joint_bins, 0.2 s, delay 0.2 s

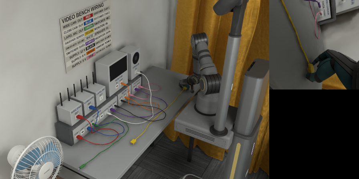R joints 44 48 -13 121 -33 -43 -22, 350 -349 13, 7 -51 -86, 100 0 8, 17, tips 11 18 104, 13 60 105, 6 37 62. Torso joints 591. Base. Camera -394 1463 1174, 46 -72 -52, -84 -54 0

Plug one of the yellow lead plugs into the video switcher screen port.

128 128 128 128 128 128 128 0 128 129 128 128 126 128 128 128 128 128 128 128 128
